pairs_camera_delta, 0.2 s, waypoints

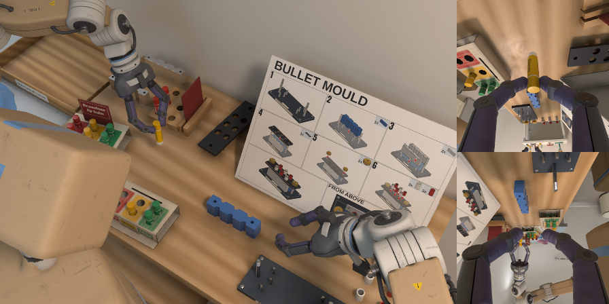R 110 141 958, -55 7 84, -64 60 -47, 24, tips 0 -21 146, 0 20 147. L -160 -61 1181, 32 79 53, 70 -57 43, 11, tips 0 15 145, 0 -13 146. Base. Camera 1009, -3 -63 -77

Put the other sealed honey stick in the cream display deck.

R: position x=+0 y=+0 z=+0 rotation rx=+0.1 ry=+0.0 rz=+0.0 grip=+1 thumb thumb_x=+0 thumb_y=+0 thumb_z=+1 index index_x=+0 index_y=+0 index_z=+0 | L: position x=-10 y=+39 z=-31 rotation rx=-0.4 ry=+7.8 rz=+9.8 grip=-11 thumb thumb_x=+0 thumb_y=-10 thumb_z=-4 index index_x=+0 index_y=+14 index_z=-6 | base forward=+0 left=+0 turn_left=+0.0
